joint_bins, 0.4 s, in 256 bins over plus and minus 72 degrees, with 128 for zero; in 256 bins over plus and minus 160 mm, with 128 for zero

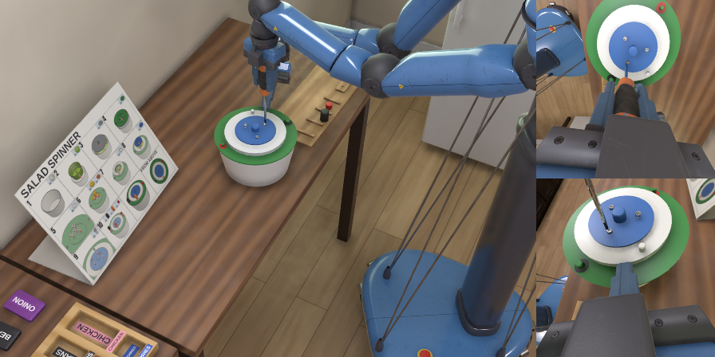R joints 27 20 68 55 -96 -97, 559 -257 132, 26 78 -57, 95 -32 1, 0. L joints -39 53 53 0 -107 87, 566 -176 280, 0 1 -100, 74 -67 -1, 30. Torso joints 832. Base. Camera 651 1219 1458, -5 -67 -74, -100 6 0

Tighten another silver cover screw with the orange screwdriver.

128 128 128 128 128 128 1 128 128 126 128 130 149 1 128 128 128 128
